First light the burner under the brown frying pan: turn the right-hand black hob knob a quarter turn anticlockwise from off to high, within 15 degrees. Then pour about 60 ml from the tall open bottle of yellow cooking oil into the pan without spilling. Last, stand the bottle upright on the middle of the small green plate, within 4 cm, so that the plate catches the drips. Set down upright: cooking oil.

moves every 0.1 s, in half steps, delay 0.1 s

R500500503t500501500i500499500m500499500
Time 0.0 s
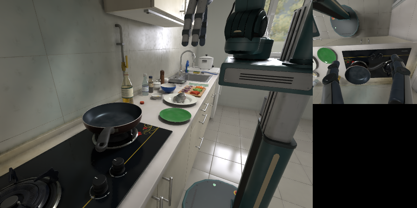C522 R524496341500600500455500411106t500437622i510562623m490562623e567427379

R499506501501500501500t500509500i500491500m500491500
R494518503501502504500t500512500i500488500m500488500
R486538503503504508500t500511500i500489500m500489500
R476558502506504514500t500508499i500490499m500490499
R469576501510506518500t500507499i500490499m500490499
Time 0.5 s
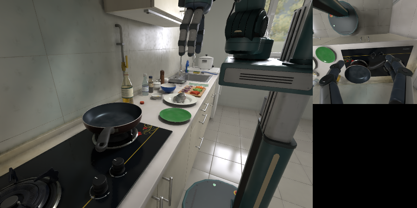C522 R522503341496600502454500411087t500449623i510550624m490550624e566427378

R463590501512506522500t500506500i500489500m500489500
R460598501513508524500t500506500i500495500m500495500
R460600501513508524500t500507500i500495500m500495500
R459600502512508525500t500508500i500496500m500496500
R459600502512506525500t500500501i500496500m500496500
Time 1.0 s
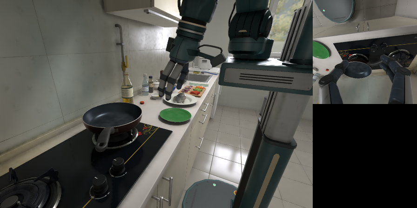C522 R511529341477596516447501415067t500458622i510539623m490539623e556433364

R460600501510506524500t500512500i500487499m500487499
R462600499510508524500t500502500i500499500m500499500
R459600499512508525500t500502499i500501500m500501500
R458600501510506527500
R452598501510506524500
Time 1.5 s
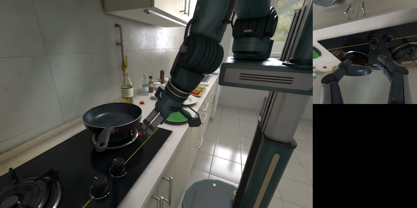C522 R499556341459587529441500419056t500464622i510534623m490534623e542452346

R445592503509504520500
R436584506506502514500
R428576508502502510500
R430568513
R437560517
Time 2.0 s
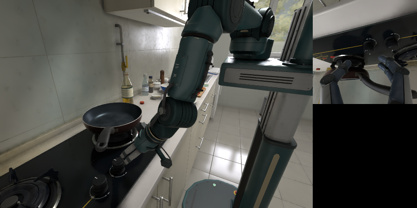C522 R483580342450579536438497421058t500463622i510535623m490535623e533482341

R448554519
R459548519
R471540519
R478530517
R486520514
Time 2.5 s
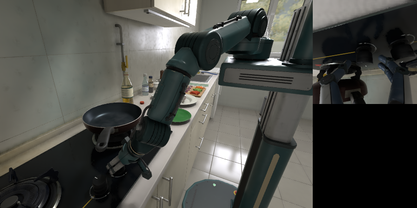C522 R471594347450579536439497421058t500463622i510535623m490535623e528502348

R492514511
R497506506
R501500504
hold
hold
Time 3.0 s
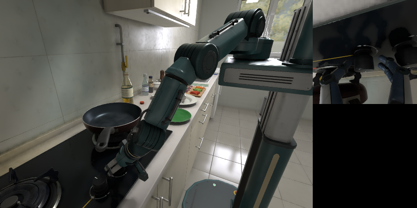C522 R469597348449579535439496421058t500463622i510535623m490535623e528508352

hold
hold
R504496504
R506494506
hold
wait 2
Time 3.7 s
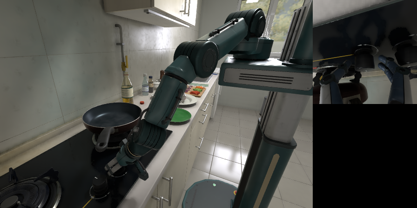C522 R469597348449579535439496421058t500463622i510535623m490535623e528507351

Rt500505500i500495500m500495500
hold
Rt500505500i500495500m500495500
Rt500505500i500495500m500495500
Rt500505500i500495500m500495500
Rt500505500i500495500m500495500
Rt500505500i500495500m500495500
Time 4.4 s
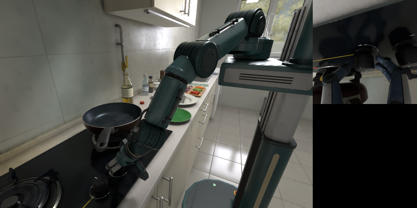C522 R469597349449579535439496421045t500470622i510529623m490529623e528507351

Rt500505500i500495500m500495500
Rt500505500i500495500m500495500
Rt500499500i500499500m500495500
Rt500499500m500498500
Rt500506498i500495499m500497499
Rt500514497i500491498m500493498
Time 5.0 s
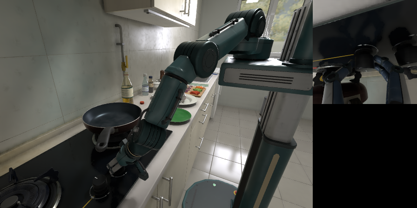C522 R469597348449579535439496421035t500474622i510524623m490523623e528507351

Rt500519494i500487496m500488496
R503496503500498500500t500517495
R503496503500492500500t500517495i500486497m500488497
R503496503500484500500i500487497
R503496503500474500500
R504496504503466500500
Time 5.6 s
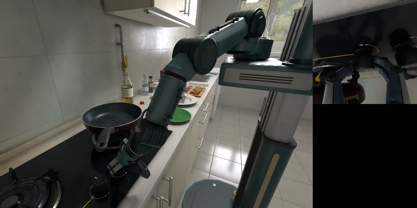C522 R469597349447579531446497416033t500476622i510524623m490522623e527505351

R504496504503464500500
R504496504501464499500e493480507
R504496504501464499500
R504496504501462501500
R503496503501462501500
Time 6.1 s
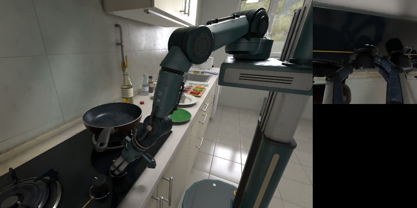C522 R469597349440579513477498403033t500476622i510524623m490522623e524499353

R503496503503462500500
R503496503503462500500
R503498503503464500500
R504498501500464500500
R504496501500464500500
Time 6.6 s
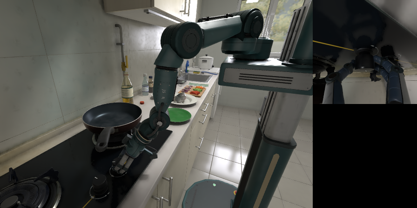C522 R469597349439579493511500401033t500475622i510524623m490522623e519496359

R503498503503468500500
R503498503503472500500
R503496503501472501500
R503498503501470501500
R503498503501468501500
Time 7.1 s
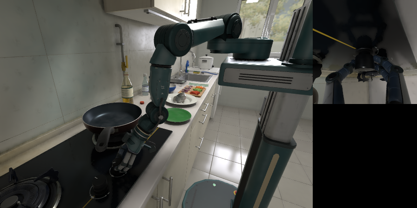C522 R469597349443579477538501408033t500475622i510523623m490521623e514496369

R503498503501466501500
R503498503501466501500
R504498501501468501500
R503500500501470501500
R503498503501470501500
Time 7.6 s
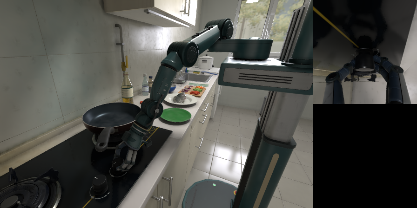C522 R469597349451579462563502423033t500475622i510523623m490521623e526507393

R504498504501470501500e536580552
R504498504501472501500
R506498503501478501500
R506498503500486503500
hold
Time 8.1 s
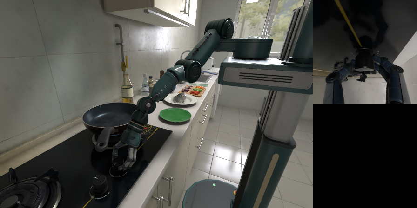C522 R469597349461579453579503439033t500475623i510523623m490521623e534524405

hold
hold
Re490478493
Re480464486
Re477464483
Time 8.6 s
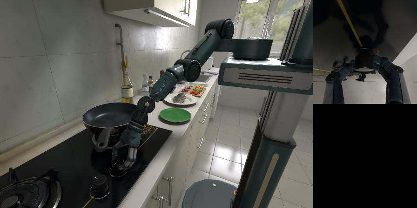C522 R469597349461578452580503440033t500475623i510523623m490521623e533523405

Re481468485
Re480474483
Re486476486
Re487478488
hold
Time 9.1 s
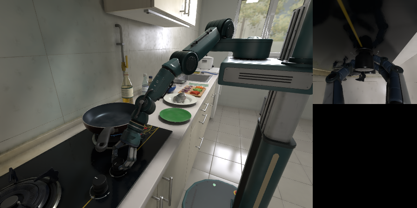C522 R469596349461578452580503440033t500475623i510523623m490521623e529515402

R506498503e484484488
Re481482485
R506498503501500499500
Re487482488
Re486480486
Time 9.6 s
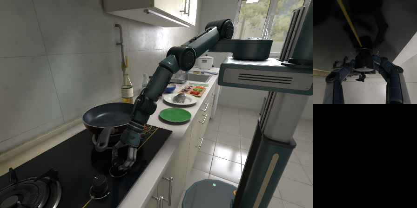C522 R469596349461579452580503440033t500475623i510523623m490521623e526511400

Re486484486
Re484482485
Re481484482
Re478484479
Re475482476
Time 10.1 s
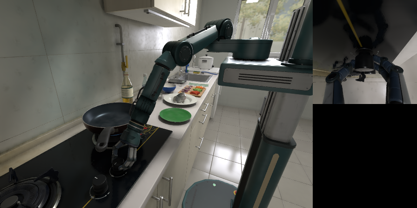C522 R469596349461579452580503440033t500475623i510523623m490521623e521506397

Rt500516495i500490498m500491498e473482474
R507498504t500507498i500496499m500496499
Rt500499500i500501500m500501500
R507496504t500498500i500502500m500502500
R507494504t500498500i500503500m500503500
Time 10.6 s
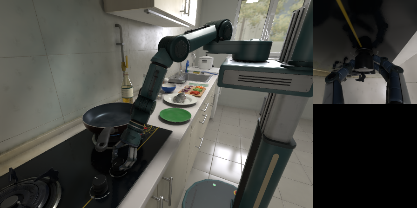C522 R469596349461579452580503440036t500473623i510524623m490522623e517502393

Rt500497500i500505500m500504500
R504496501t500490499i500510500m500512500
R506490506t500483499i500518500m500519500
R512478511t500478500i500524500m500525500
R520458519499502501500t500474500i500527500m500527500
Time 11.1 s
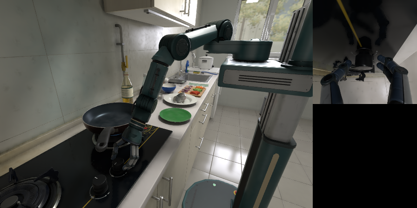C522 R470595351461579452580503440062t500460622i510537624m490536624e518501394

R533440526496504501500i500519500m500519500e522442521
R549426527492508506500t500490500i500513499m500513499
R560418524487514507500t500495499m500506499
R563416530486518509500
R560416536486520509500
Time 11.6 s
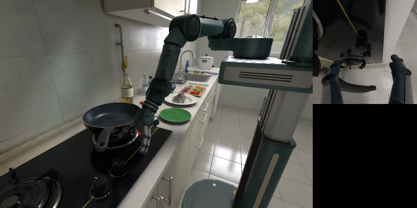C522 R481576357453573451574502433106t500437623i510562623m490562623e527485400

R552430556487520510500m500501500
R543446577487520510500
R529466594490520510500
R516484604493520510500
R508496607496520510500e494498550
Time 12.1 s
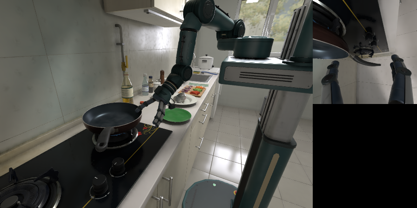C522 R492561377437563455560502420106t500436622i510563623m490563623e540470410

R506500609496520510500
R505500607496518510500
R506498609496518510500
R509500609497520509500
R509502609497520509500
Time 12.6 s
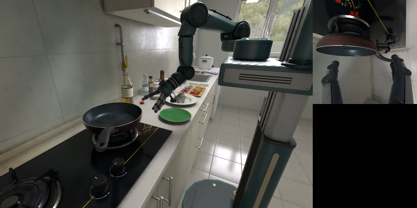C522 R493561407425556465544503410106t500436622i510563623m490563623e540471426

R506502609496518510500
R506500609496518510500
R506500609496520510500
R508500607496520510500
R506500606496518510500
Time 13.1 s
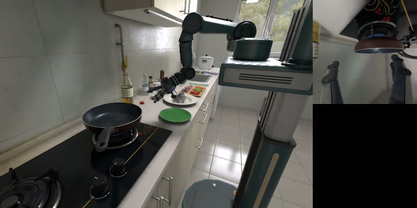C522 R495561437415548478527503404106t500436622i510563623m490563623e542476447

R506500606497518509500
R505498607497520509500
R505500607497520509500
R504502606496518510500
R498504603496518510500
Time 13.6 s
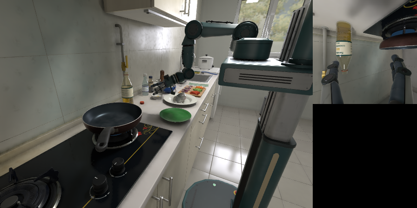C522 R496561467409540492509502400106t500436622i510563623m490563623e551481467

R474514591497516509500
R445528572500512506500
R427534541500508503500
R422536514
R432532499
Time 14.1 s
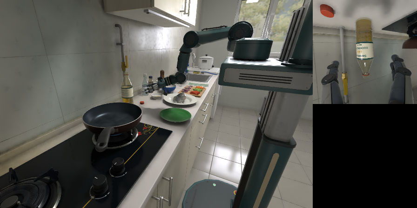C522 R483568486406534501499500400106t500436622i510563623m490563623e552492477

R446524495e480540481
R463516495
R477510495
R489504497
hold
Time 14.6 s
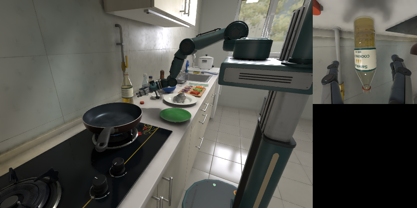C522 R472573486406534501499500400106t500436622i510563623m490563623e547501473

hold
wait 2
R500500497
R499500496
R500500494
hold
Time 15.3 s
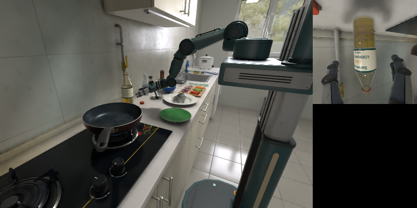C522 R471573486406534501498500400106t500436622i510563623m490563623e546502473

hold
R500498500t500501500i500499500m500499500
R494500500t500506500i500494500m500491500
R484502499m500495500
R467504499t500505500i500495500m500496500
R450506500t500504500i500495500m500496500
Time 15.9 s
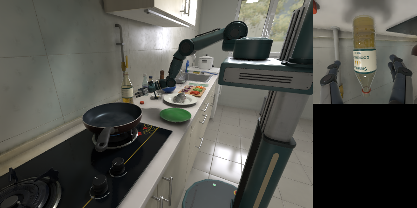C522 R470574486406534501498500400102t500441622i510558623m490556624e545503472

R443506498t500504500m500496500
R445506500
R453504500t500503501i500497500m500498500
R463504501t500501500i500499500m500500499
R476502499t500504501i500496500m500496500
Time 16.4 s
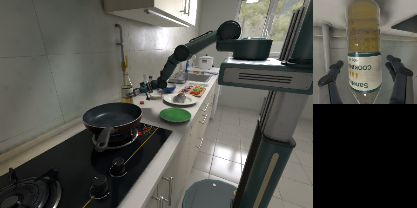C522 R455576486406534501499500400092t500446622i510552623m490552624e539510469

R487500499500502500500t500500499i500501500m500501500
R496498499
hold
Rt500499500
hold
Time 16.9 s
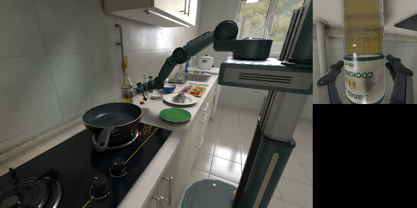C522 R451576486406534502498500400092t500446622i510552623m490553623e537513467

Rt500505501i500496500m500496500
Rt500506500
Ri500496500m500496500
Ri500495500m500496500
Rt500501500m500496500
Rt500501500i500495500m500496500
Rt500502500i500495500m500495500
Rt500503500i500495500m500495500
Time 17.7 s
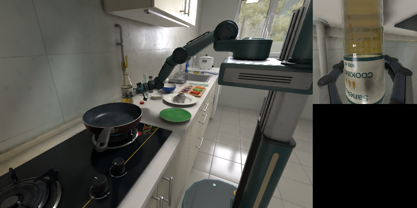C522 R451577486406534502498500400077t500453622i510544623m490545623e537513467

Rt500504500i500495500m500495500
Rt500500501i500501500m500495500
Rt500499500i500501500m500495500
Rt500505500i500496500m500497500
Rt500517500i500487500m500489500
Rt500528497i500479498m500480498
R503496500t500530496i500476498m500476497
R503488500t500531495i500475497m500475496
R503476500m500475496
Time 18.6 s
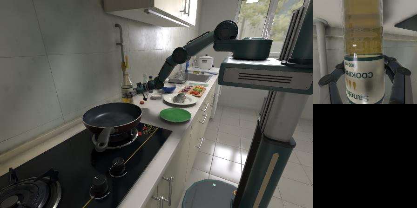C522 R451576486406534502498499400068t500458622i510540623m490539623e537512467

R506452497
R513436493
R522430488
R529434487
R524452490
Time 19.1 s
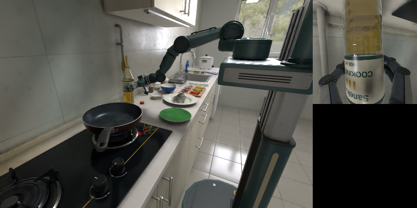C522 R454563485406534502498500400067t500458622i510539623m490538623e538499469

R514470491
R506486494
hold
R501496499
hold
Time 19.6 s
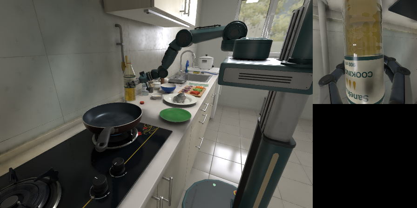C522 R457558484406534502498500400067t500458622i510539623m490538623e540491468

hold
R508490491499496499500
R515484478496492499500
R525472463491488497500
R536462448489482495500
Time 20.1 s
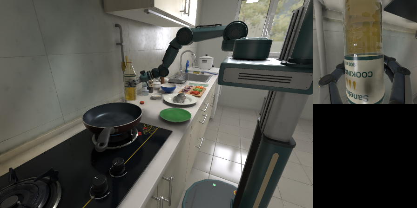C522 R459556480406535497502497400067t500458622i510539623m490538623e541488468

R544454434486476495500
R549450425483472495500e525446494
R549448423481470493500e528444491
R549448423481470490500
R545454418481470490500
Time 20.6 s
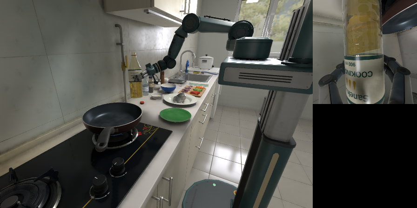C522 R471544461412538471524482405067t500458622i510539623m490538623e547473466

R539462416480470492500
R534470413480470489500
R529478412479470488500
R522488410480470486500
R517496411480472486500
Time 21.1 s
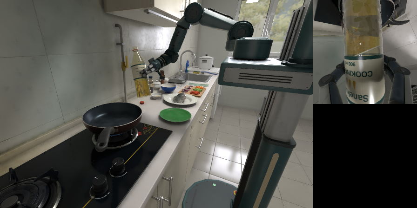C522 R480536438428538442545462419067t500458622i510539623m490538623e548463462

R511504411481472485500
R505510411480474483500
R500518411480474483500
R497522411481474482500
R497524411481476482500
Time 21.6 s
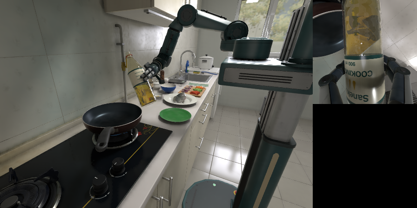C522 R481539413451535420556442441067t500458622i510539623m490538623e537467454

R497524411481476482500
R498526415481478482500
R501526421481480479500e462554458
R507524438481484476500
R516522457480490475500
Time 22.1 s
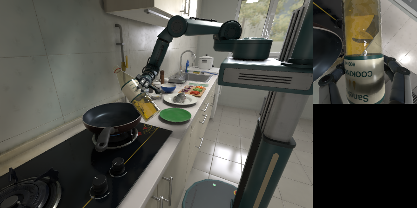C522 R481546389476526407553423465067t500458622i510539623m490538623e524480443

R518518476480496472500
R518518487482500472500
R517516494485500475500
R515512495485500478500
R513510496488500480500
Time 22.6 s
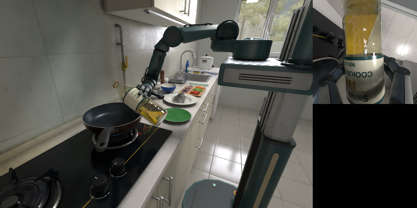C522 R485552384484515403533408480067t500458622i510539623m490538623e520490439

R510508496491500483500
R508504497493500487500
R507504498493500490500
R506502500494502492500
R506500500496500493500
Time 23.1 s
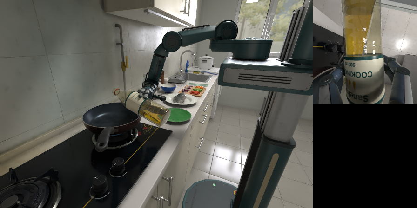C522 R486554382485509402521403488067t500458622i510539623m490538623e519496438

hold
R504498501499500496500
hold
hold
R503496500499500499500
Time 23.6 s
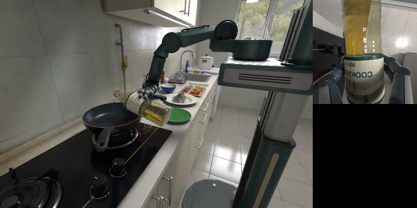C522 R487554382485508401518402489067t500458622i510539623m490538623e518497438

hold
hold
hold
hold
R504498501
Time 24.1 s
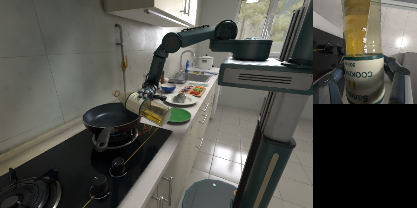C522 R486554382485508401517402490067t500458622i510539623m490538623e518497438

R506498503
hold
hold
hold
R504496501497500497500
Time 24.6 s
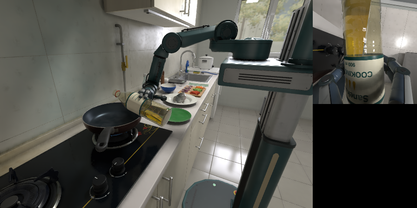C522 R487554382485508401517402490067t500458622i510539623m490538623e519497438

R504496501494500492500
R506498500493502487500
R506498500493502487500
R504498499491500486500
R504496499491498486500t500532494i500475496m500476496
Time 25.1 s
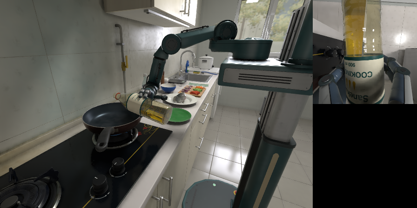C522 R487554382485504401509401495067t500458622i510539623m490538623e518498438

R504498501491500486500
R504498501493500487500
R503496500494500492500
R503498500497500494500
hold
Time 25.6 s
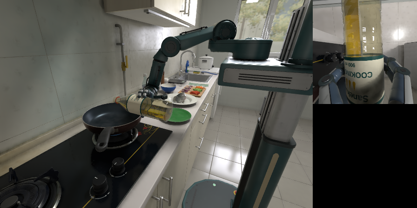C522 R487554382486499401498400501066t500458622i510539623m490538623e518501438

R504496501499500499500
hold
hold
hold
hold
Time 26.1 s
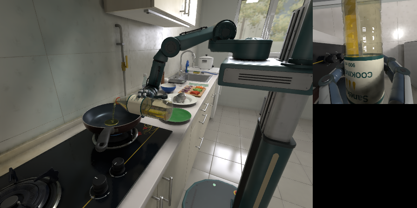C522 R488554382486499401497400502066t500458622i510539623m490538623e518501438

hold
hold
hold
hold
hold
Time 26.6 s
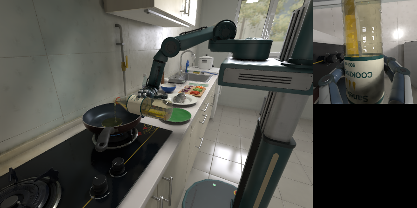C522 R487554382486499401497400502066t500458622i510539623m490538623e518501438

hold
hold
hold
hold
hold
